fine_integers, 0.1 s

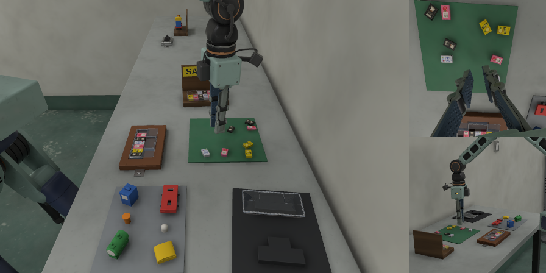R 517 274 874, -1 0 -100, 60 -80 0, 21. Camera 661 -300 1272, -24 76 -60, 95 30 0
51651,27441,87444,-29763,-10013,95,2123

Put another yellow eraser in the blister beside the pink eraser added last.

56862,28715,87033,-29334,-11171,-115,2123
